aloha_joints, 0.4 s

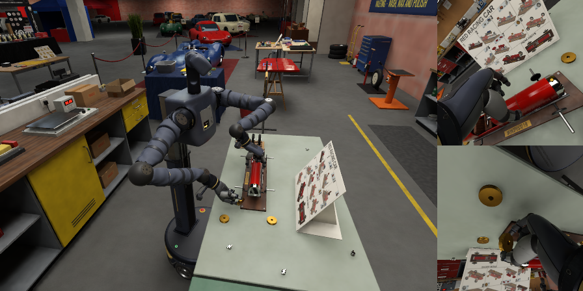R joints 41 79 -91 137 -5 -40 -75, 412 -251 73, 98 12 -17, -20 34 -92, 26, tips 15 18 124, 15 73 125, 6 44 65, -10 42 58, -22 41 52. L joints 87 3 -97 110 53 -104 121, 433 -67 165, 2 0 -100, -96 -27 -1, 42, tips 15 -7 124, 15 -86 126, 6 -43 74, -10 -40 66, -21 -39 59. Torso joints 760. Base. Camera 728 -1092 892, -39 78 -49, 90 43 -3
[1.521, 0.046, -1.695, 1.919, 0.918, -1.822, 2.109, 0.44, 0.015, -0.007, 0.124, 0.015, -0.086, 0.126, 0.006, -0.043, 0.074, -0.010, -0.040, 0.066, -0.021, -0.039, 0.059, 0.723, 1.385, -1.590, 2.385, -0.085, -0.697, -1.308, 0.27, 0.015, 0.018, 0.124, 0.015, 0.073, 0.125, 0.006, 0.044, 0.065, -0.010, 0.042, 0.058, -0.022, 0.041, 0.052, 0.760, 0.000, 0.000, 0.000]

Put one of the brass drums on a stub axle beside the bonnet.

[1.521, 0.045, -1.695, 1.918, 0.917, -1.822, 2.109, 0.44, 0.015, -0.007, 0.124, 0.015, -0.086, 0.126, 0.006, -0.044, 0.073, -0.010, -0.040, 0.066, -0.021, -0.039, 0.059, 0.471, 1.447, -1.642, 2.397, -0.864, -0.493, -1.122, 0.11, 0.015, 0.027, 0.123, 0.016, 0.063, 0.124, 0.006, 0.045, 0.064, -0.010, 0.043, 0.057, -0.022, 0.041, 0.051, 0.760, 0.000, 0.000, 0.000]
